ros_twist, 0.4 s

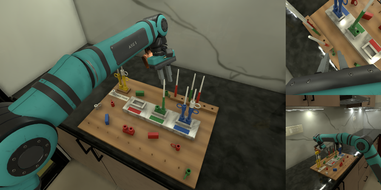R 829 -337 106, -29 -28 -91, -74 68 2, 27. Camera 286 -381 587, 66 19 -72, 22 -97 -6

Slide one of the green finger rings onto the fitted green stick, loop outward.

twist: {linear: {x: 0.006, y: 0.001, z: -0.075}, angular: {x: -0.04, y: -0.01, z: -0.06}}
gripper: {position: 0.027}
